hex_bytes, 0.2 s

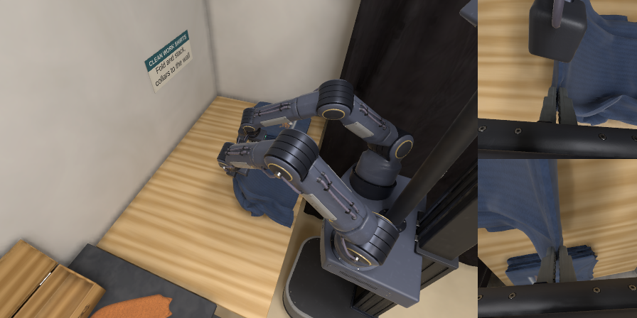R 28 797 825, 5 91 41, -91 -12 39, 5. L -40 798 663, 7 89 45, 91 12 -39, 3. Base. Camera 980, -3 74 67, 100 5 0

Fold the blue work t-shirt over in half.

8898E79257F87F8806FE577A71491B81380E80CFFF800800800
